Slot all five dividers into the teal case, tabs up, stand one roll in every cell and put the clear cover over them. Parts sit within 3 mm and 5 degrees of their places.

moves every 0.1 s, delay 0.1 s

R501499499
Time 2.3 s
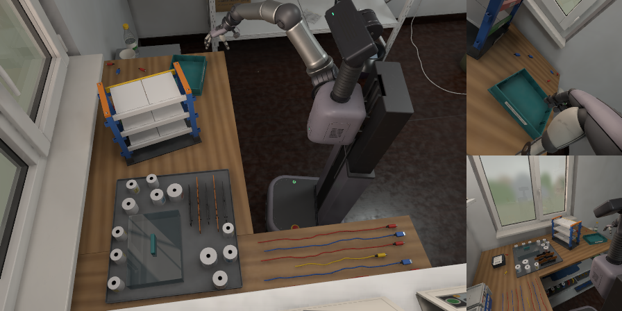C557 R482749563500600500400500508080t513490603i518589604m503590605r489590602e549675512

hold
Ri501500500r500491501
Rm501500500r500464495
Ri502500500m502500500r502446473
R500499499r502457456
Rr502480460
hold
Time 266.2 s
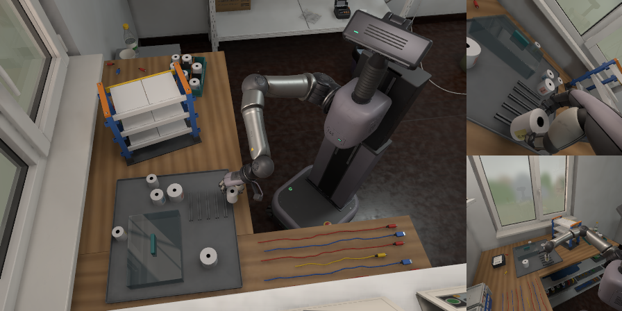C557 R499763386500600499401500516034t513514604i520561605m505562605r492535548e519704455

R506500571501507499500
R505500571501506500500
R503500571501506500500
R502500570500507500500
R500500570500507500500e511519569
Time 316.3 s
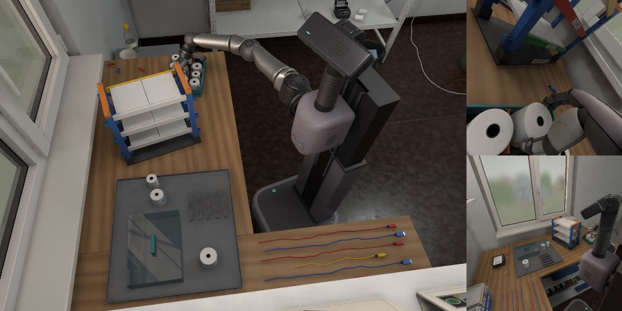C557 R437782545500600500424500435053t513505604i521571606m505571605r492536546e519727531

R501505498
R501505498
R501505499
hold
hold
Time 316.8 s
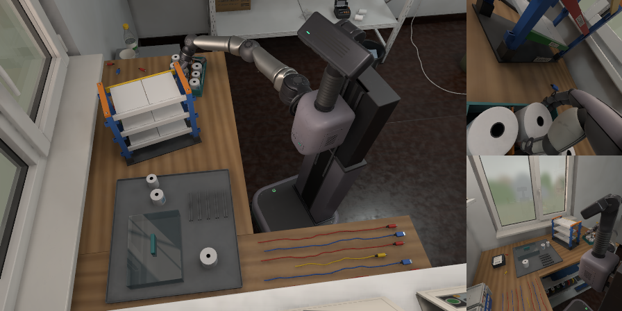C557 R437785544500600500424500435053t513505604i521571606m505571605r492536546e519728530

hold
Rt502517499i498492499m500492498
R500498498t501507500i499496500m500496499
Rt500499500i500501500m500501500
Rt499498500i501502500m500502500
R501498499t499498500i501503500m500503500
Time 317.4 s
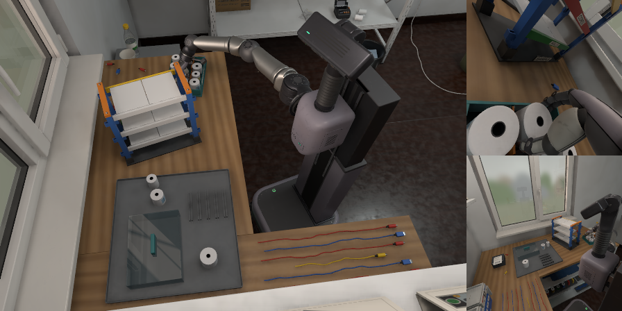C557 R437785544500600500424500435055t514504604i520572605m505572605r492536546e518728530

Rt500497500i500504500m500504500
Rt500496500i500505500m500506500r500499503
R501497499t500497500i499504500r500499504
R501488499t500499500r500499504
R501476499r500499505
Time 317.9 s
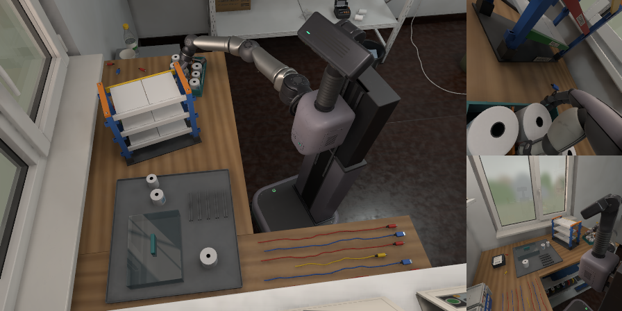C557 R437785544500600500424500435066t513499604i521578605m506578605r492535549e518728530

R501460499r500499505
R501445499500502500500
R501435499500503500500r500500502
R501430499500505500500
R501428498500505500500
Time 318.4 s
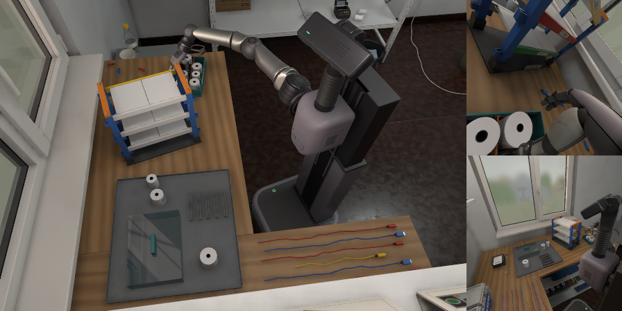C557 R437768544500600500423500437067t513499604i520579605m506579605r492534555e521724532

R501428497500506500500
R501428494500506500500
R500429492500506500500e486477486
R499429486500506500500
R498432481500506499500
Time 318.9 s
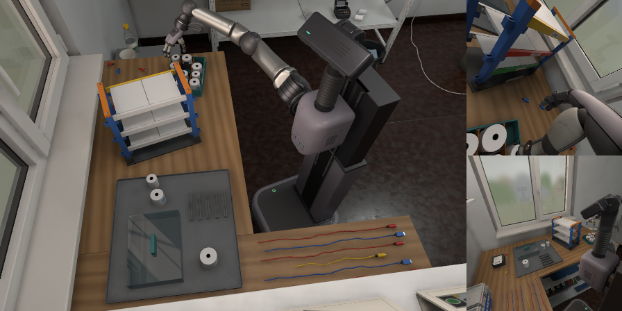C557 R436738543499600500418500443067t513499604i520579605m506579605r492534555e518716529

R497434473500506499500
R497438465501506500500
R496444456501506500500
R494452449500506500500
R492462441500507500500
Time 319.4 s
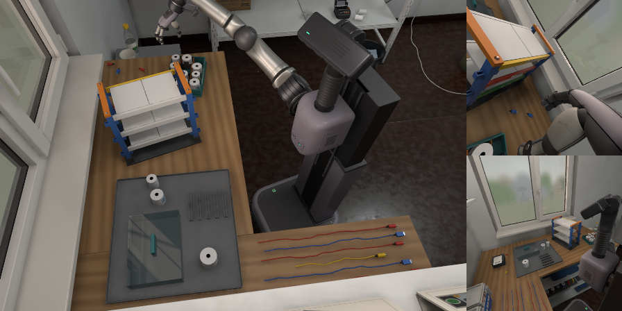C557 R435711532500600500413500451067t513499604i520579605m506579605r492534555e513704521

R491471436500507500500
R491479432500507500500
R492485431500507500500e492496489
R492491429500507500500
R491495429500507501500
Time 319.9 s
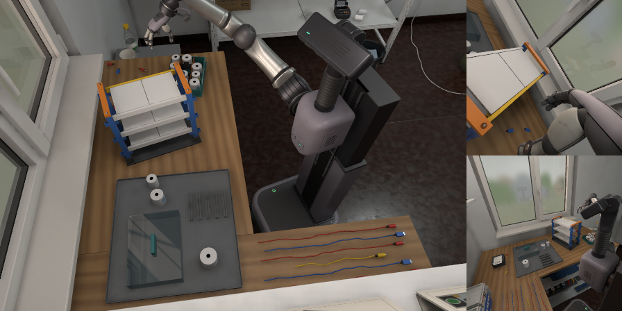C557 R431699506501600501409501460067t513499604i520579605m506579605r492534555e511699516

R491497428499507501500
R491498428499507500500
R491499428499507500500
R491500428500507500500e485490465
R491501429500507500500e484491461
